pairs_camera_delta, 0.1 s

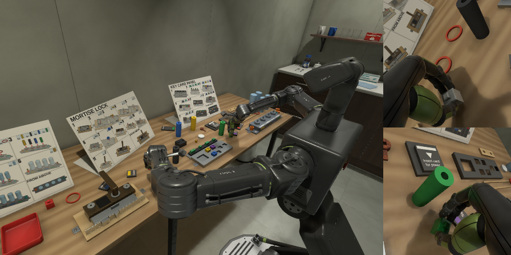R 248 30 1302, -6 87 49, -3 -50 87, 21, tips 15 28 124, 24 64 125, 6 64 125, -10 42 56, -22 41 51. L -155 211 935, -6 86 50, 30 50 -81, 17, tips 15 -32 124, 23 -63 125, 6 -64 125, -10 -43 56, -22 -42 51. Base. Camera 703, 7 -86 -50

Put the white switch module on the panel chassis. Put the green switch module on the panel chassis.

R: position x=+5 y=-30 z=-4 rotation rx=-0.1 ry=+0.0 rz=+0.0 grip=-15 thumb thumb_x=+2 thumb_y=+21 thumb_z=-7 index index_x=-2 index_y=-11 index_z=-4 middle middle_x=+0 middle_y=-10 middle_z=-4 ring ring_x=+0 ring_y=+0 ring_z=+1 little little_x=+0 little_y=+0 little_z=+0 | L: position x=+11 y=-32 z=-11 rotation rx=+0.1 ry=-0.4 rz=-0.3 grip=-14 thumb thumb_x=+2 thumb_y=-19 thumb_z=-6 index index_x=-1 index_y=+12 index_z=-4 middle middle_x=+0 middle_y=+9 middle_z=-4 ring ring_x=+0 ring_y=+0 ring_z=+0 little little_x=+0 little_y=+0 little_z=+0 | base forward=+0 left=+0 turn_left=+0.0
